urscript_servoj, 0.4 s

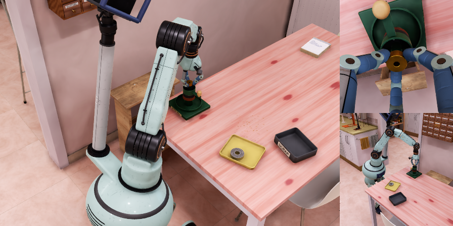R joints -32 17 98 -8 56 -96, 402 254 888, -1 -1 -100, -68 73 0, 23, tips 0 -19 146, 17 9 146, -18 10 146. Torso joints 143. Base. Camera -628 -840 2056, 48 57 -67, 77 -64 0
servoj([-0.5670, 0.2998, 1.7060, -0.1345, 0.9779, -1.6834])
rq_move(213)
set_thumb([0.000, -0.019, 0.146])
set_index([0.017, 0.009, 0.146])
set_middle([-0.018, 0.010, 0.146])
set_torso([0.143])
set_base([0.000, 0.000, 0.0000])

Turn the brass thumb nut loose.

servoj([-0.5678, 0.2972, 1.7064, -0.1345, 0.9748, -2.5711])
rq_move(240)
set_thumb([0.000, -0.009, 0.142])
set_index([0.006, 0.004, 0.141])
set_middle([-0.006, 0.004, 0.140])
set_base([0.000, 0.000, 0.0002])
